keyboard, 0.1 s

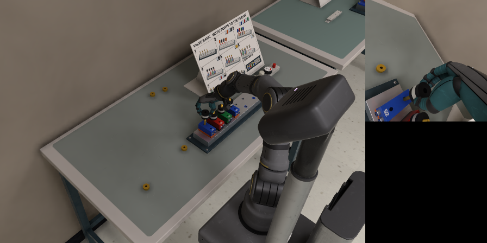R 92 1032 1059, -1 100 1, -93 -1 38, 23, tips 12 22 104, 20 58 105, 5 58 105. Base. Camera 1173, 0 71 70, 100 0 0

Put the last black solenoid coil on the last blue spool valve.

> a1 f3 x15 thumb 0 -1 0
